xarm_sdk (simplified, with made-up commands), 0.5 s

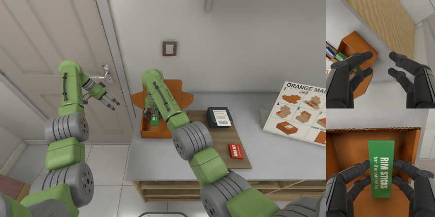R 602 44 964, 0 0 -100, 0 100 0, 37, tips 18 -25 146, 18 28 146, -18 27 146, -18 -26 146. L 641 274 1011, 0 -50 -86, 71 61 -36, 30, tips 19 23 146, 18 -23 147, -18 -24 147, -18 23 147. Base. Head 0 48. Camera 114 1 1571, 67 0 -75, 0 -100 0
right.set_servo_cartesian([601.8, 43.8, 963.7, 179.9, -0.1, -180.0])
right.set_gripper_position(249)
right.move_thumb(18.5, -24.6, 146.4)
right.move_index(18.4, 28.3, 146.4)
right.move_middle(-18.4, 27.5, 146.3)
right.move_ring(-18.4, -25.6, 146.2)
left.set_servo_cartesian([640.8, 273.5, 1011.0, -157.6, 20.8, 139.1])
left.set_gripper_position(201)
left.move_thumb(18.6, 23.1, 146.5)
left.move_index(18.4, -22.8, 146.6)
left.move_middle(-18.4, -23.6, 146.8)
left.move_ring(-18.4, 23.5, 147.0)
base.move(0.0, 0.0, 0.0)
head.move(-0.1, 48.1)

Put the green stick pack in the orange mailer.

right.set_servo_cartesian([602.8, 43.6, 913.0, 179.8, -0.1, -180.0])
right.set_gripper_position(149)
right.move_thumb(18.5, -14.3, 143.2)
right.move_index(18.4, 13.4, 142.5)
right.move_middle(-18.4, 12.9, 142.6)
right.move_ring(-18.4, -13.0, 142.9)
left.set_servo_cartesian([641.0, 273.9, 1010.9, -157.6, 20.8, 139.2])
left.set_gripper_position(204)
left.move_thumb(18.5, 22.6, 146.6)
left.move_index(18.4, -22.9, 146.6)
left.move_middle(-18.4, -23.7, 146.7)
left.move_ring(-18.4, 23.4, 147.0)
base.move(-0.1, 0.0, 0.0)
